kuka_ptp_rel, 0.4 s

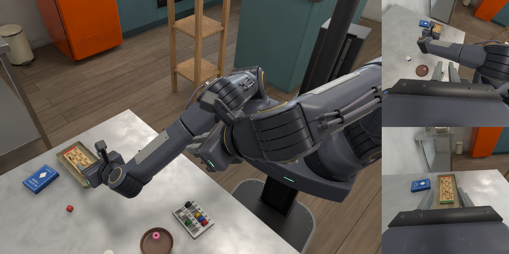R joints -22 71 -56 71 139 -60 116, 573 -444 112, -8 -91 -41, -100 9 0, 61. L joints -36 37 -19 63 38 78 112, 502 -90 366, -7 -73 -68, -99 -5 16, 15. Torso joints 538. Camera 819 145 799, -57 -44 -69, -62 78 0

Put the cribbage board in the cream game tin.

R: PTP_REL {A1 -0.16, A2 -0.16, A3 -0.01, A4 0.13, A5 -0.04, A6 -0.08, A7 -0.04}
